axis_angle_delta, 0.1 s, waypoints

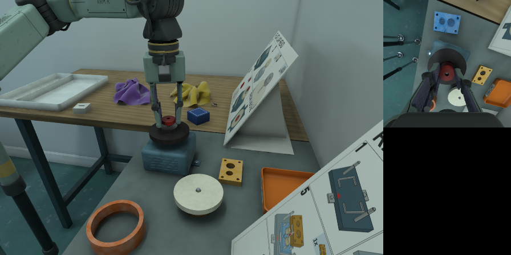R 554 232 933, 0 0 -100, 96 28 0, 32. Base. Camera 709 -243 1185, -18 85 -50, 98 20 -1

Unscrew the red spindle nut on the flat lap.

position: -0.1 0.1 0.0; rotation: 0.00 0.00 1.00 21.4; gripper: 4.2
base: 0.0 0.0 0.0
